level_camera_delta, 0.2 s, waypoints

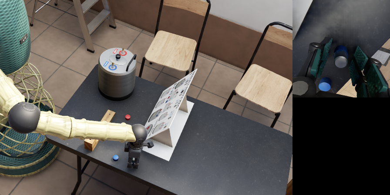R 93 1506 868, 0 100 0, -7 0 -100, 46. Camera 1535, 8 76 64, 99 -10 0

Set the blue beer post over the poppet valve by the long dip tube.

R500503500500500500500
